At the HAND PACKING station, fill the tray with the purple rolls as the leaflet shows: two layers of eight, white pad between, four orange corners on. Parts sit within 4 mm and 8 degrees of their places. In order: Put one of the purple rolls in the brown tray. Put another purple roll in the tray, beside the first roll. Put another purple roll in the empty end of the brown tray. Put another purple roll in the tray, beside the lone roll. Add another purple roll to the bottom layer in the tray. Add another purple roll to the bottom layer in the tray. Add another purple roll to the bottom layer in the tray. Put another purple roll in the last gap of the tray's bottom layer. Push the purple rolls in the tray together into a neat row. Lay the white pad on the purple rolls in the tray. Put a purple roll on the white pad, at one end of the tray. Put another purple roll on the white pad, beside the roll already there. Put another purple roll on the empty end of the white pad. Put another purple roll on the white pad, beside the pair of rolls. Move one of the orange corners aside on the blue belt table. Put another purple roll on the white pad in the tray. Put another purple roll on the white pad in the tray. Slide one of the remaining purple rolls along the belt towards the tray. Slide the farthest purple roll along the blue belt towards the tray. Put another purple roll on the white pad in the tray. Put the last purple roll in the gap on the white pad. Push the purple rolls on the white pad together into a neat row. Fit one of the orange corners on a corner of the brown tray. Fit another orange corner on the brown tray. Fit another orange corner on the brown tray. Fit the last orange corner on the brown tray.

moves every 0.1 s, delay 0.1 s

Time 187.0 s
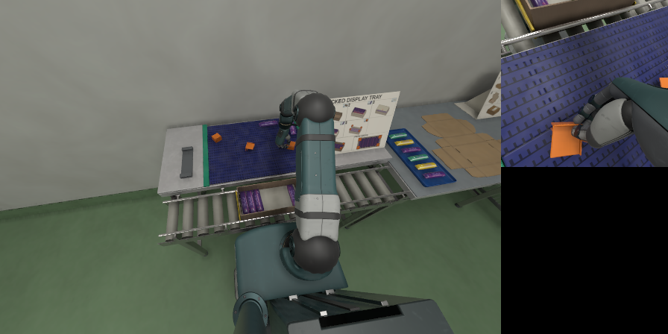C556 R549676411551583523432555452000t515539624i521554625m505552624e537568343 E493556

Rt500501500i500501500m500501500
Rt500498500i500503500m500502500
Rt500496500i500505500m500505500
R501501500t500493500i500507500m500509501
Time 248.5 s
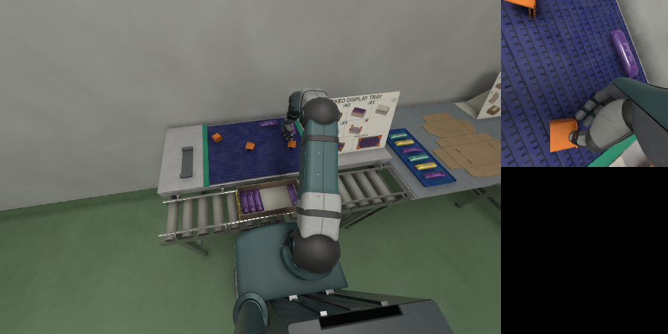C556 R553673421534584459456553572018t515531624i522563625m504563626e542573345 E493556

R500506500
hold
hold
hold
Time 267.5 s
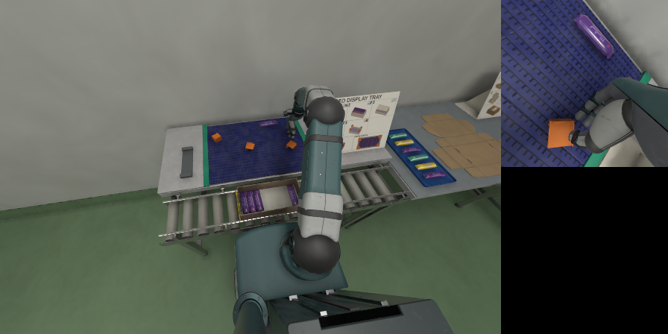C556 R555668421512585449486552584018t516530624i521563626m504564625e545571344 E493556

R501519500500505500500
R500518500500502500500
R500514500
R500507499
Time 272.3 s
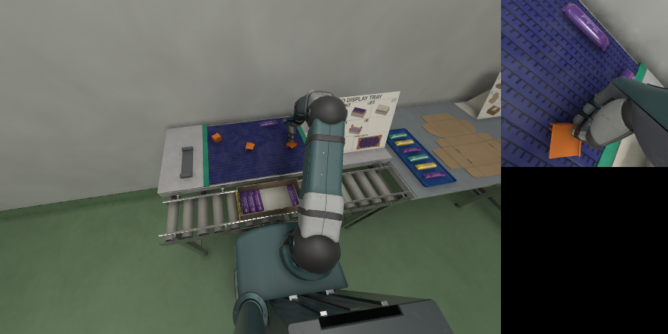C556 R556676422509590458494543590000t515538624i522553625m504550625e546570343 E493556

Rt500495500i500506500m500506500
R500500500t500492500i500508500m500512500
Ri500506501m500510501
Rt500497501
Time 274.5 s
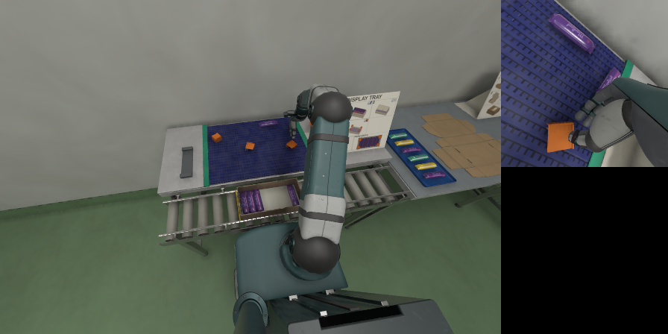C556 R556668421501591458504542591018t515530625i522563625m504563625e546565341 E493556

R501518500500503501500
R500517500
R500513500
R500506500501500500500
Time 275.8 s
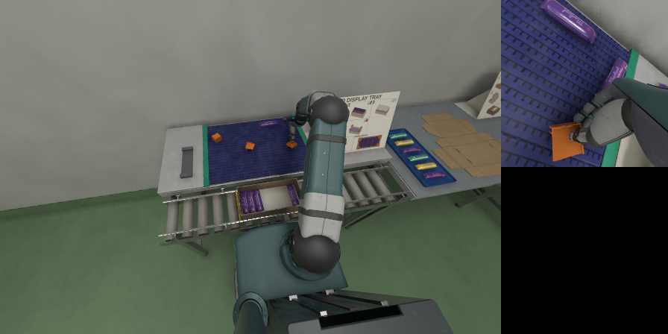C556 R557676422498591458508542590008t515533626i522557626m504557626e547570343 E493556

Rt500510499m500495500
Rt501509497i499494498m500500499
Rt501512495i499490497m500500498
Rt502514494i499488496m500499498
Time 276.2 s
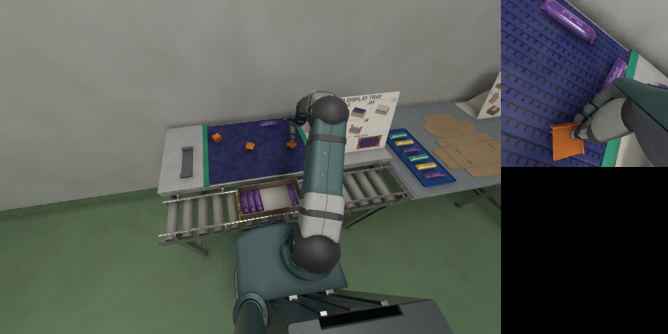C556 R557676422498591458508542590004t514536626i521557626m504553625e547570343 E493556

hold
Ri500492497
Rt502511497
hold
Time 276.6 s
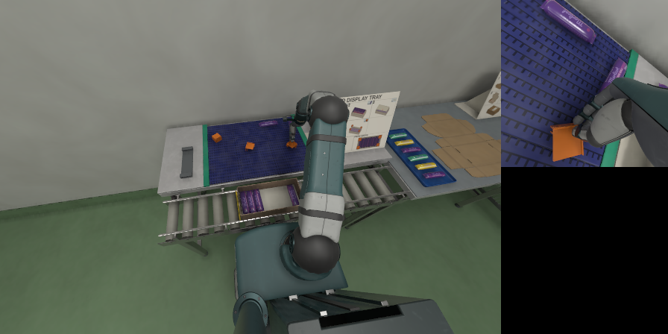C556 R557676422498591458508542590000t514539624i521553625m504552624e547570343 E493556

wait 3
R501502499
R501501499
R500499499
R500493500
R500484500m500497499
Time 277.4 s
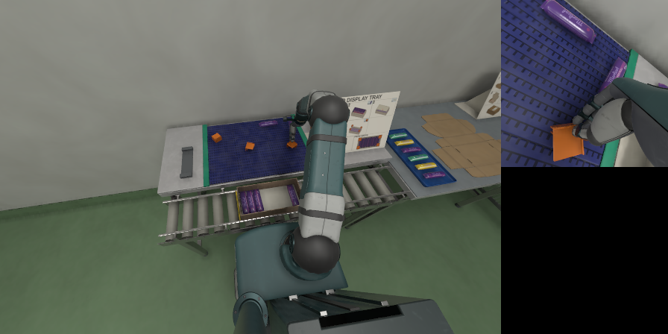C556 R557675421498591458508542590000t514540624i522553625m504553624e547569343 E493556

R500481500
R501486500
R501497501t502508498i499494498m500498499
R501511501t502506498i499495498
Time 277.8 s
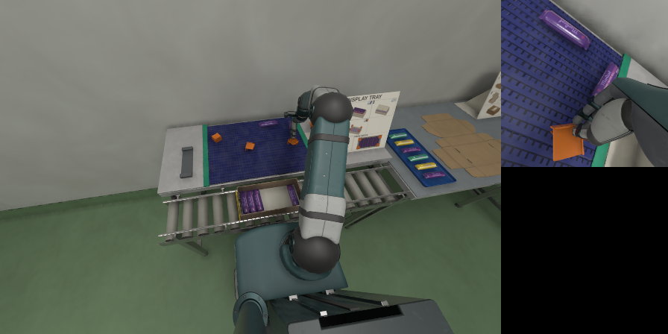C556 R557669421498591458508542591000t514540624i522553625m504553624e546566341 E493556

R500518500
R500515500
R500509499
R500503500
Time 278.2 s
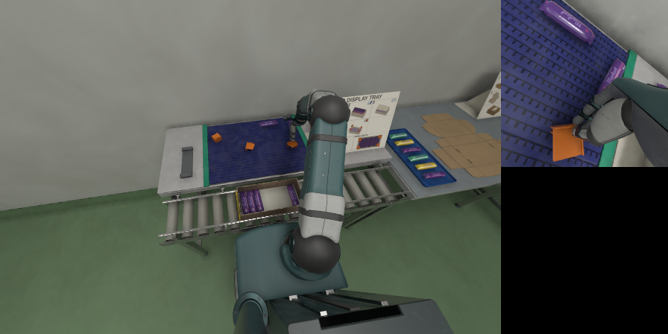C556 R557675421498591458508542590000t514540624i521553625m504552624e547569342 E493556

hold
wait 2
Rt501503499i500498499m500499499
Rt500501500i500499500m500499500
Rt500498500i500502500m500502500
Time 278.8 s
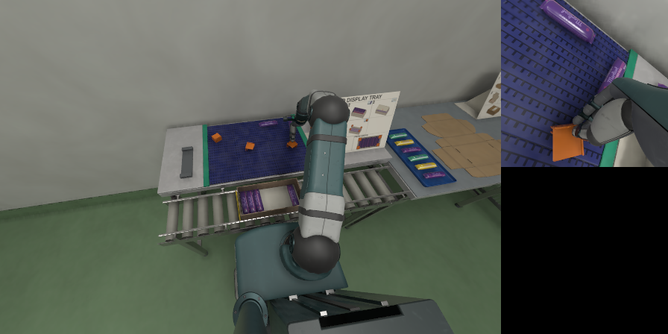C556 R557676421498591458508542590000t514539624i521553625m504552624e547569343 E493556

Rt500496500i500504500m500505500
Rt501491500i500511500m500510500
Rt501491500m500509501
Rt501495500i500506500
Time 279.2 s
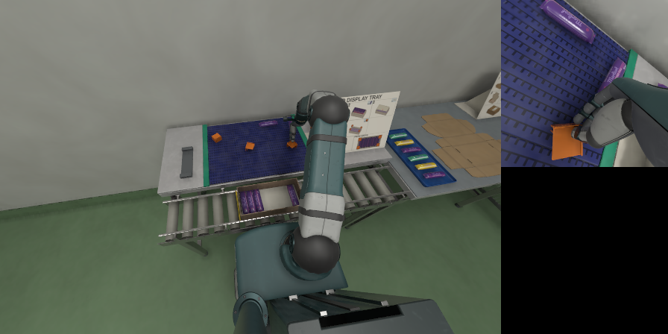C556 R557676421498591458508542590007t514535624i521557625m504557624e547569343 E493556

hold
hold
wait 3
R500495500
R500486500
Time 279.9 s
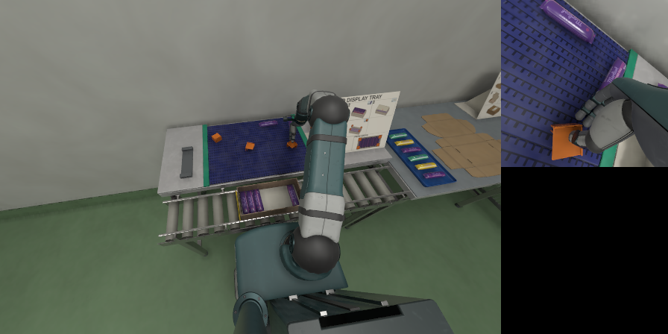C556 R557676421498591458508542590018t515530624i521563625m504563625e547569343 E493556

R500478500
R500472499500501500500
R500479499
R500497499499502500500
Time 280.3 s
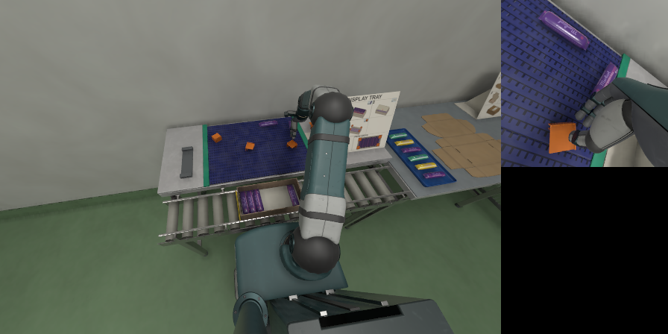C556 R557667421498591458508542591018t515530624i521563625m504563625e546565340 E493556

R500507500
hold
R500501500500500500500
hold
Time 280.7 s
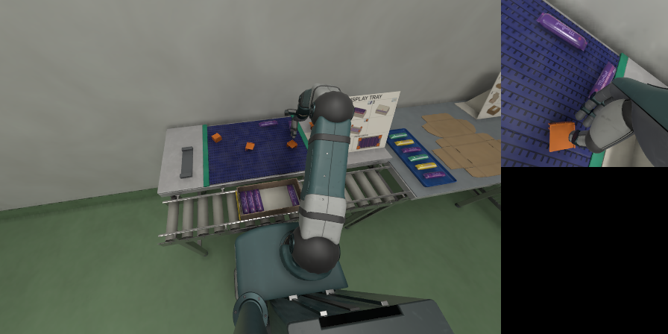C556 R557667421497591458510542590018t515530624i521563625m504563625e546565340 E493556

R500500500
R495500506502499500500t500488500i500512500m500512500
R487500515505496499500t500484500i500516500m500516500
R476501528509493498500m500514500
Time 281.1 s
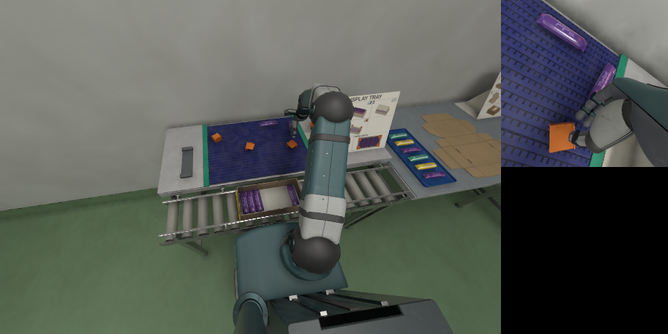C556 R556667422497591459509541591022t515528624i521566625m504565625e546565340 E493556

R467501539513490498500
R461501546516489497500
R458501548517489498500
R458501548516490498500
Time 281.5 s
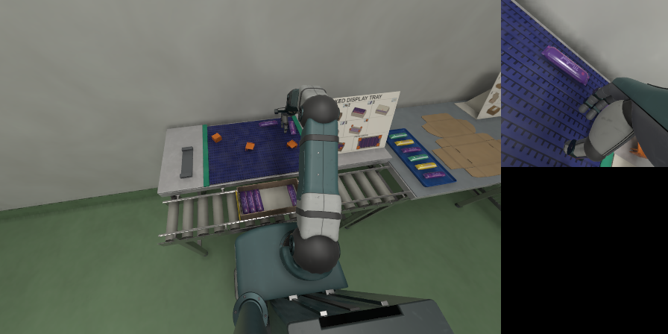C556 R544667439505597475498525597049t515515624i522579625m504579625e540571344 E493556

R460502547516491498500
R467505538514493499500
R479511523509495499500
R490511511505498500500
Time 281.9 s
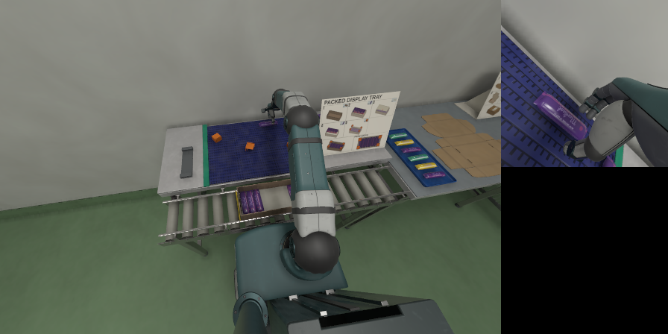C556 R528669458510599497485504599050t515514624i522579625m504579625e533583350 E493556

R497506504
R499501501501500500500
hold
hold
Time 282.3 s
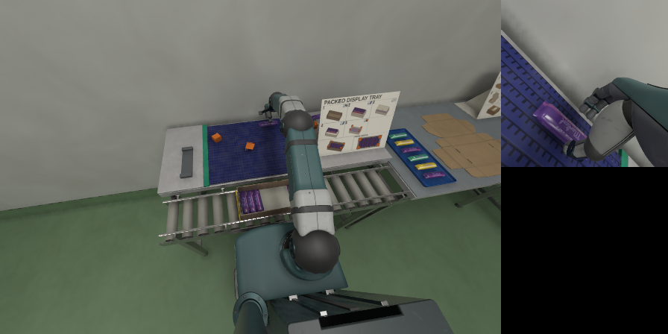C556 R525672462510599502483500599050t515514624i522579625m504579625e532586351 E493556

R499508500t500506500i500495500m500495500
R499517500
R499519500i500495500
R500517500t500504500i500495500m500495500
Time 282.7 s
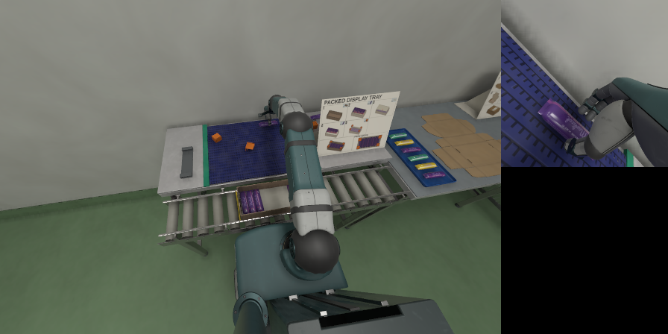C556 R525676462510599501483500599041t515519624i521575625m504575625e531588352 E493556

R500510500t500504500i500495500m500495500
Rt500504500i500495500m500495500
Rt500504500i500495500m500495500
Rt500499500i500495500m501500500
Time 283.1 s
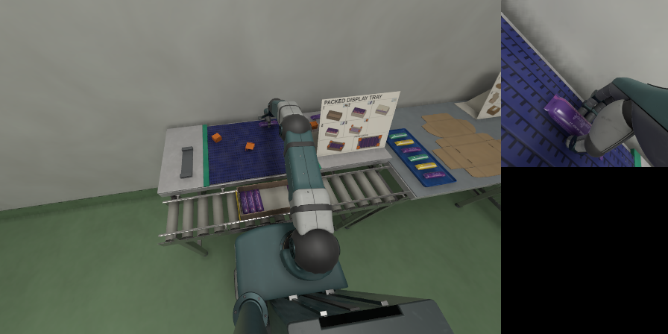C556 R525680462510599502483500599032t515522624i521570625m504570625e531591352 E493556

Rt500501500i500499500m501500500
Rt500508498i499497499m500498499
Rt501515497i499494498m500496499
R500498500t501517496i499491497m500495498
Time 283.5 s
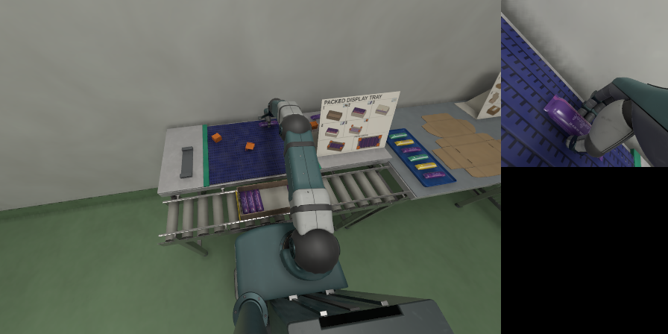C556 R525680462510599502483500599031t515523624i521568625m504569625e531591352 E493556

R500487500m500495498
R500476497i500490497m500494498
R500474482497505503500i500490498
R499477466493511507500
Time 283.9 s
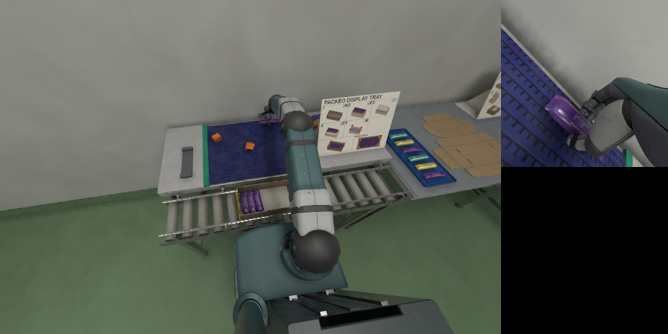C556 R525673460509600501484500599029t515524624i521568625m504569625e531587351 E493556

R499484453491515510500
R499493445489518511500
R499498442488519511500
R499499441487519510500
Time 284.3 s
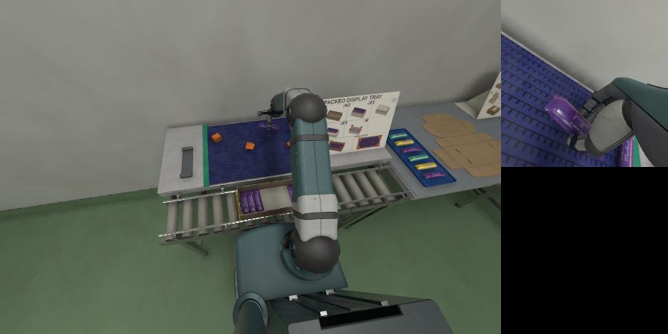C556 R524668439493599488506512599029t515524624i521568625m504569625e532568343 E493556

R499499441487520509500
R499499441488520508500
R498499441488520507500
R498499441487521507500
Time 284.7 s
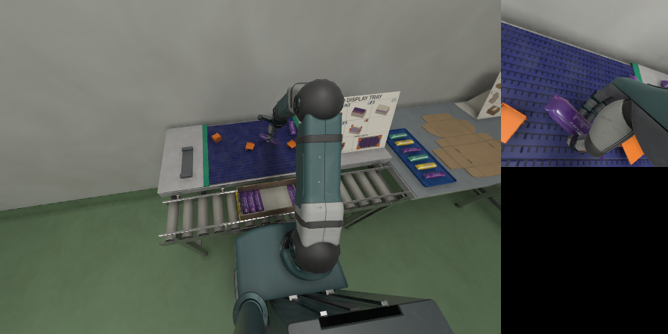C556 R522667413474594477532531590029t515524624i521568625m504569625e532553332 E493556

R498499440487521506500
R498499440488521505500
R498498440488521504500
R498499440488520503500
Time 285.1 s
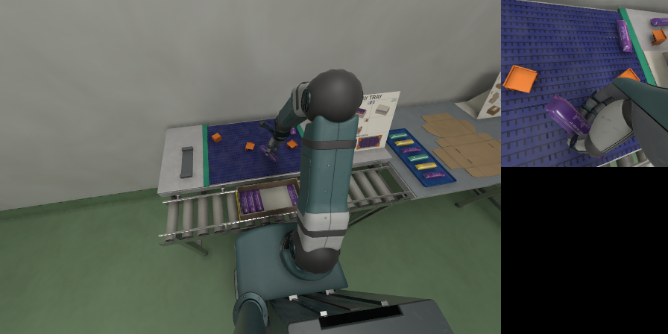C556 R520666387458586473554548569029t515524624i521568625m504569625e532543321 E493556

R498499440488520502500
R497499439488520501500
R497499439488519500500
R497499440488519499500
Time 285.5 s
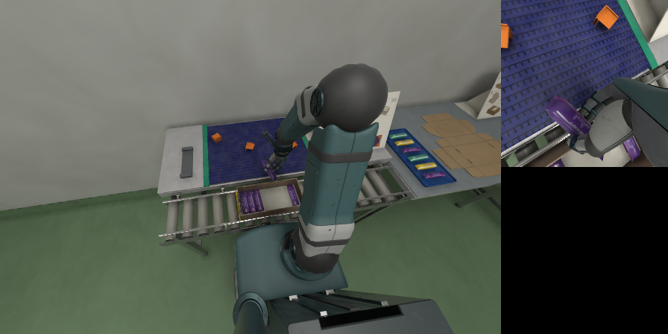C556 R519665360447581473570559541029t515524624i521568625m504569625e532536309 E493556

R497498443488518498500
R498500448489515497500
R499508466493509498500
R500515485497504499500
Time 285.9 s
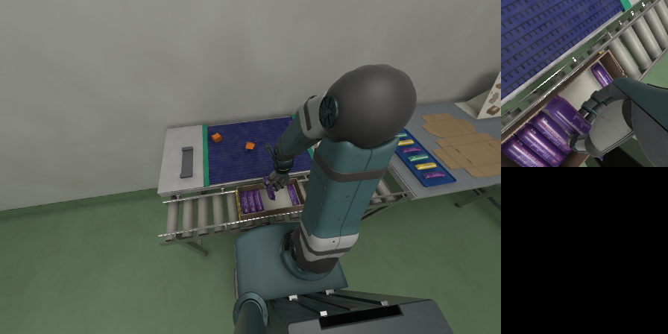C556 R517665337443578475578561514029t515524624i521568625m504569625e531531298 E493556

R500512496
R500504499499500500500
hold
hold
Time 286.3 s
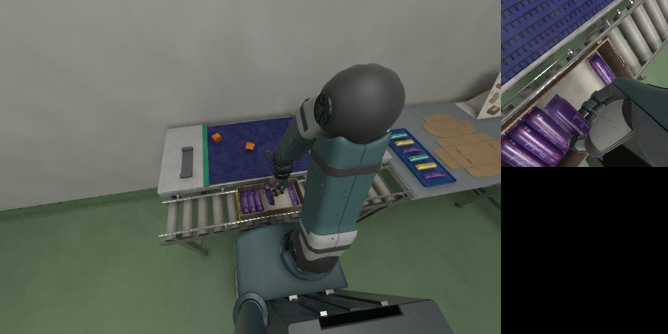C556 R517669335443578475579561511029t515524624i521568625m504569625e531532300 E493556

R500510501500501500500
R499521501
R499527501500501500500
R500529500
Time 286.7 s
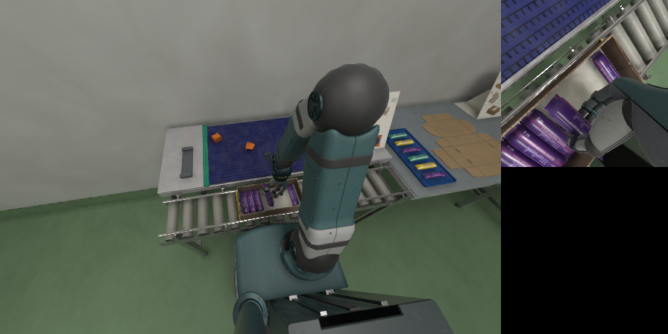C556 R517675335443578475579561510029t515524624i521568625m504569625e530534305 E493556

R500524499
R500517499
R499509500
R499502500
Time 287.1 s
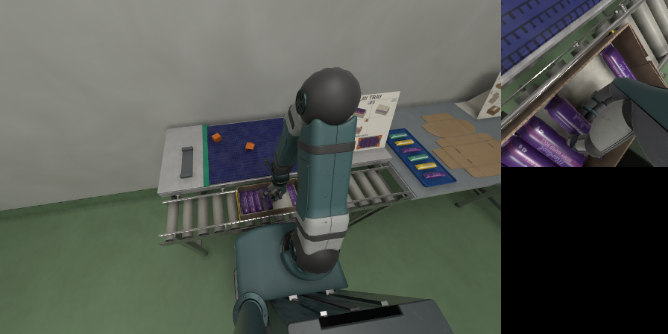C556 R517685335443578475579561510029t515524624i521568625m504569625e528540317 E493556

hold
hold
Rt500512497i500492498m500496499
R500499500t500504500i500497500m500499500
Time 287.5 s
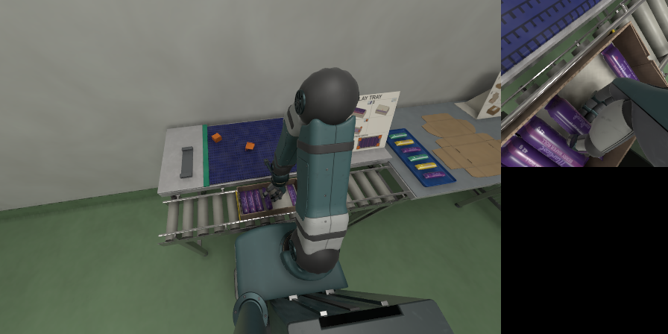C556 R517685335443578476579561510029t515524624i521568625m504569625e528541317 E493556

Rt500499500i500501500m500501500
R499498499500499500500t500497500i500503500m500503500
R496498499t500495500i500505500m500505500
R495497499500498500500t500490500i500511500m500510500
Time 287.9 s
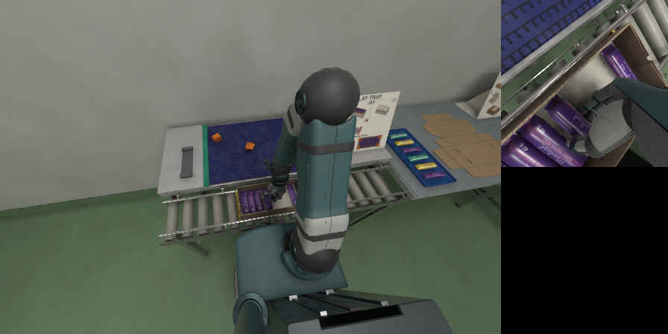C556 R516684335443578475579561511034t515522624i521570626m504571625e528541317 E493556

R495497500500497500500t500493500i500509500m500508500
R496496500i500506500m500505500
R499485500i500501500
R503473501
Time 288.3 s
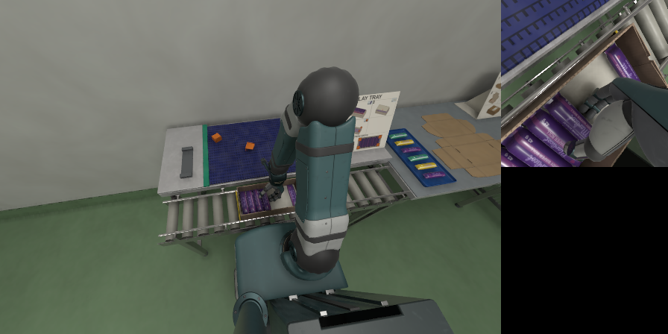C556 R514682335444578474579561513050t515514624i521580626m504579625e527540315 E493556

R506464504501501500500
R509461510503500501500
R515473528509495502500
R522488547515489502500
